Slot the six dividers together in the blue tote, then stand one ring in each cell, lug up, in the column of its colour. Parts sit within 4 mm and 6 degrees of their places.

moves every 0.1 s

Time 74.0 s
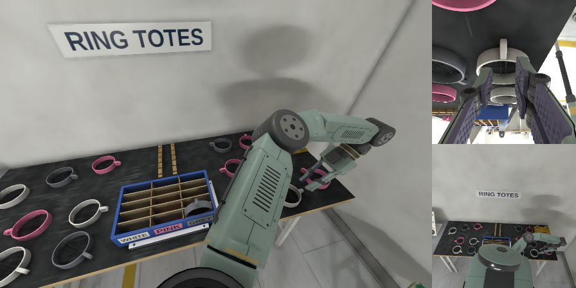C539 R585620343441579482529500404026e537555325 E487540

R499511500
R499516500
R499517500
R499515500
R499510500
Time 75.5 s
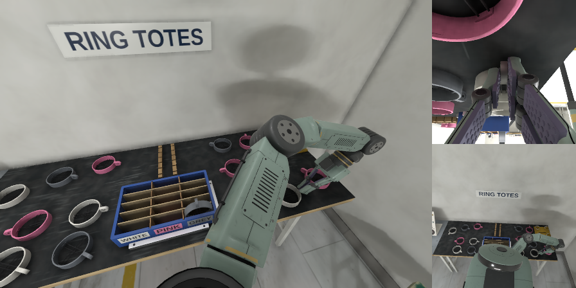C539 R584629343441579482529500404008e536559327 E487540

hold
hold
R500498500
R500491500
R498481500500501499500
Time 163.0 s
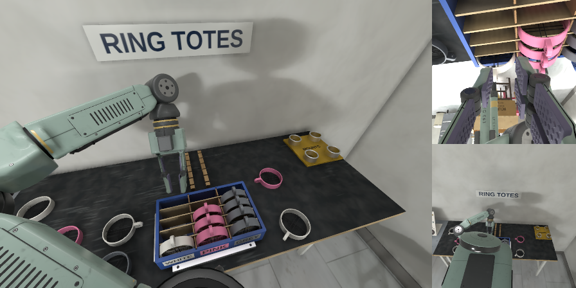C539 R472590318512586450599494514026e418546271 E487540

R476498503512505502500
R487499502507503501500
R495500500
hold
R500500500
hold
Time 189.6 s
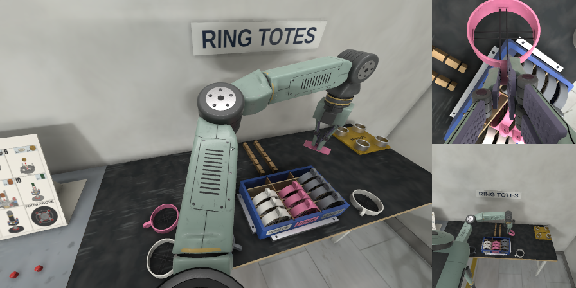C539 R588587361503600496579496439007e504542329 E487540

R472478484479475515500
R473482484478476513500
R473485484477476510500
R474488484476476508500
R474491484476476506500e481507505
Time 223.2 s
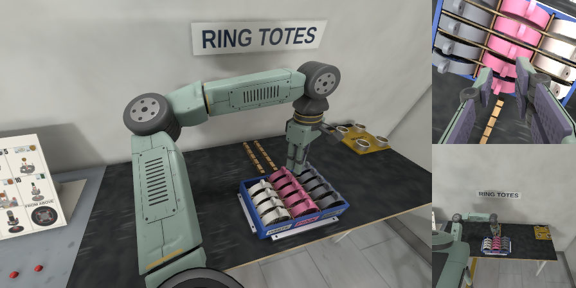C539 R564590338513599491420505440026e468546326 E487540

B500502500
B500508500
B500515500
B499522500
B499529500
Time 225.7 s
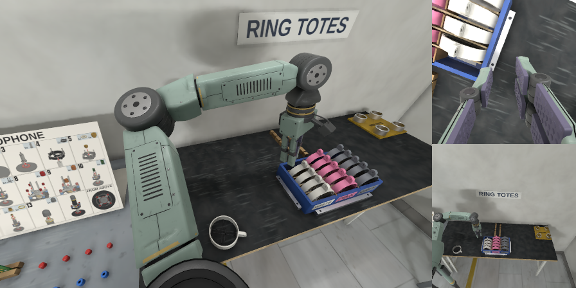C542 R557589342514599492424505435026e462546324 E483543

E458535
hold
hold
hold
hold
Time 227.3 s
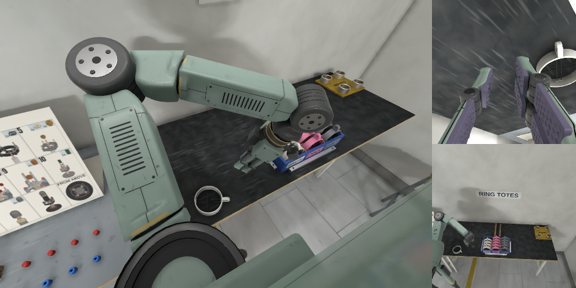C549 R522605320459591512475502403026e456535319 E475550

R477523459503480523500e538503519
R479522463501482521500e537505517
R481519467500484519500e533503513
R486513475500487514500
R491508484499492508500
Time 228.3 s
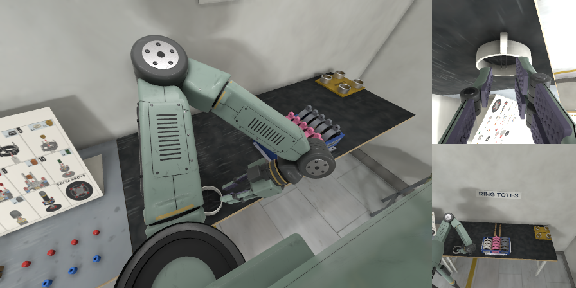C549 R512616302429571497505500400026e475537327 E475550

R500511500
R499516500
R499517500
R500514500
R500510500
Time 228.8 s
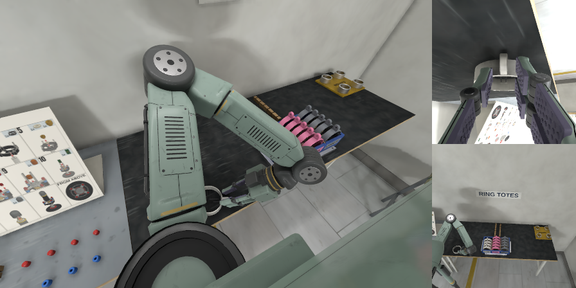C549 R511624302429570496505500400026e477541330 E475550

R500506500
hold
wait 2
R500499500500500500474
hold
R500500500
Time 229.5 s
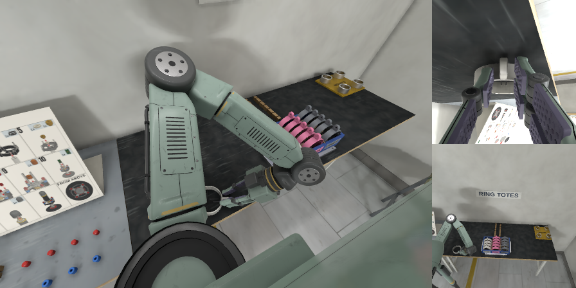C549 R511624302429571496505500400020e477542330 E475550

hold
hold
hold
hold
hold
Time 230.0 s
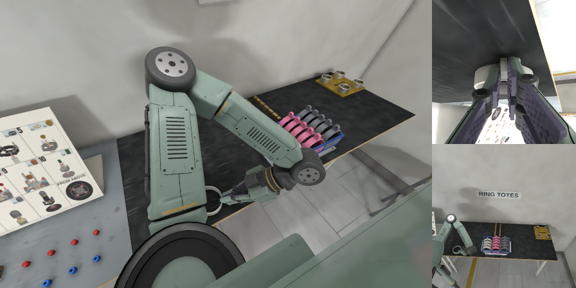C549 R511624302429570496505500400007e477542330 E475550

R500495500
R500486500
R501474503500501498500
R504461508500504495500
R509455517500508490500
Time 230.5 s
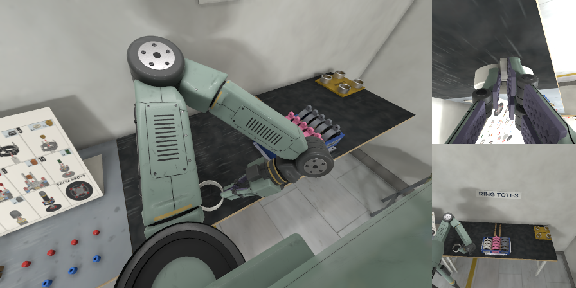C549 R512614304432573498502500400007e472536326 E475550

R516456527500513484500
R520459536498517479500
R523464542497519476500
R524469543496520476500
R526471543494521475500e471526497
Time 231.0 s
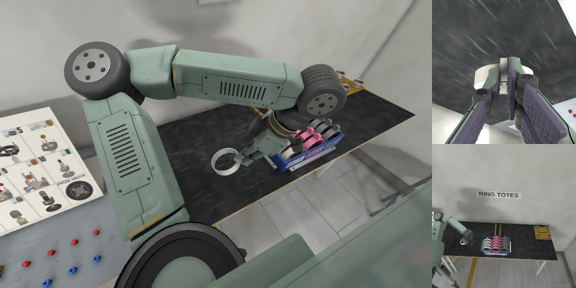C549 R523593322467594510473501404007e453538319 E475550

R525473543492521475500e477523497
R525475543490521475500e484518498
R525477542488520476500e494518504
R525478542487520477500e505522512
R525480542485519478500e514517515
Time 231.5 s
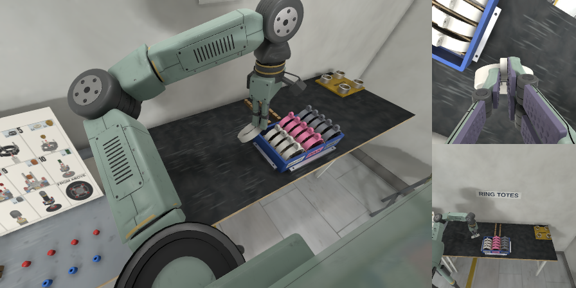C549 R536579345513599494439503421007e448549321 E475550

R525482541483519479500e525515519
R524484540483519481500e536508521
R523488538482518484500e546503521
R522491535482516486500e554501520
R519497531484515489500e559501516
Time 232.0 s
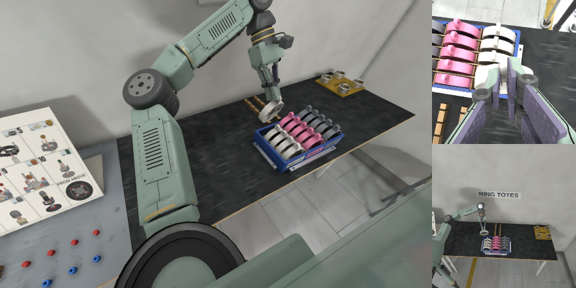C549 R548571366535582454417504444007e469553332 E475550

R515503525487512491500e555493510
R510509515492507495500e537490503
R505509507496503498500e520492500
Re507496500
R500502501
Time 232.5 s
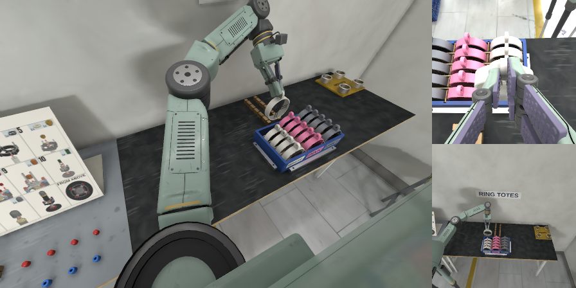C549 R552574373536570439411505454007e486550334 E475550

hold
hold
R501511499500501500500
R501524499
R500535500
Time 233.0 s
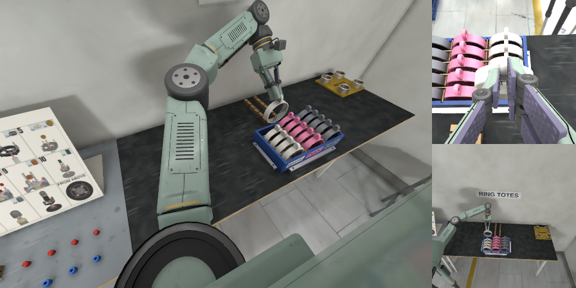C549 R552579373535571439411505455007e485553335 E475550

R500540501
R500539500e490516502
R500535500e493513502
R500529500e494513501
R500525500500500500500e497510501
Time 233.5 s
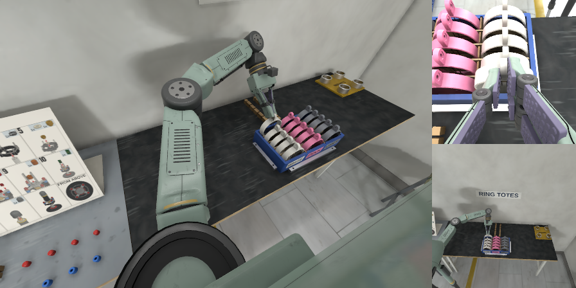C549 R552597373535570439411505455007e480562336 E475550

R500519500e498508501
R500513500
hold
hold
R500501500500500500519
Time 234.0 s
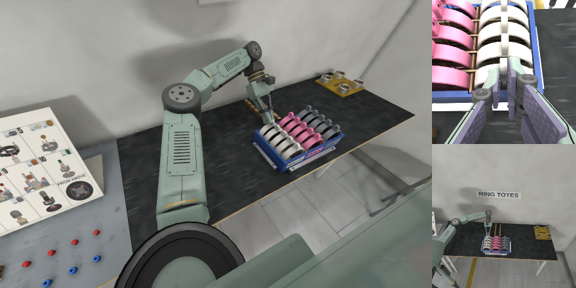C549 R552604373536570438411505455007e480564336 E475550

hold
hold
hold
hold
hold
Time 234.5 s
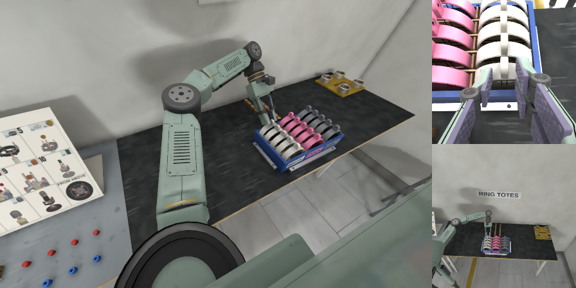C549 R552604373536570438411505455026e480564336 E475550

R500499501
R500492501
R500483500
R497470498
R492461496
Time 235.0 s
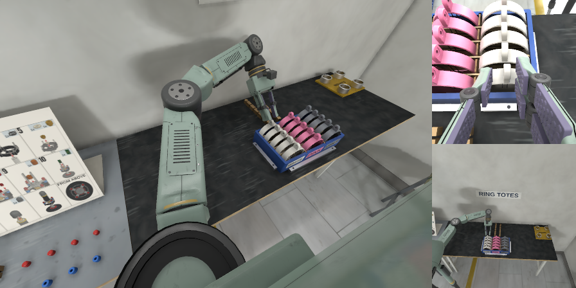C549 R552597373536570438411505455026e480561336 E475550

R483460491
R475461487
R468462485500500500500e470477487
R467465484e470478485
R471470485e475483487
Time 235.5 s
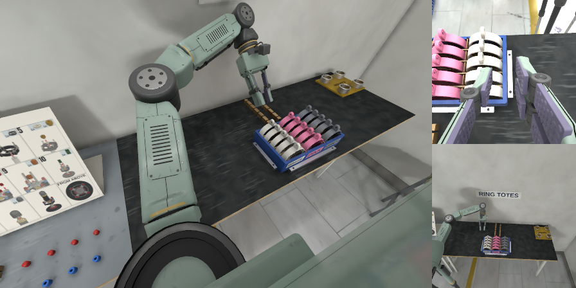C549 R538576366536571439411506455026e467549330 E475550

R476476488e481488489
R482482491
R488488494
hold
hold
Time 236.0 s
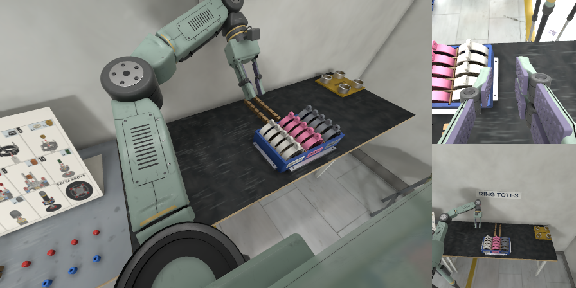C549 R530567362536571439411506455026e460545326 E475550

R500500500
R500500500
hold
hold
hold
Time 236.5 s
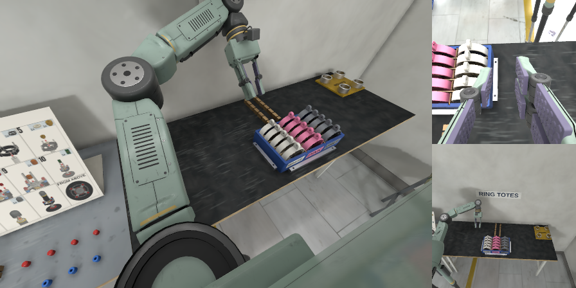C549 R530567362536570439411506455026e460545326 E475550

hold
hold
hold
hold
hold
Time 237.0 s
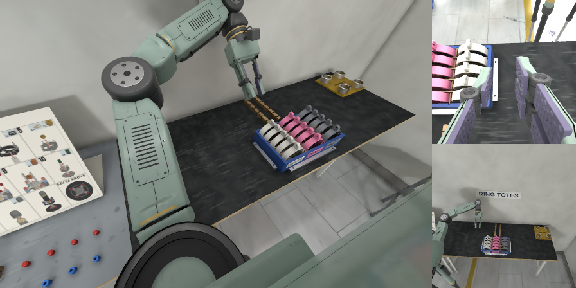C549 R530567362536570439411506455026e461545326 E475550

done
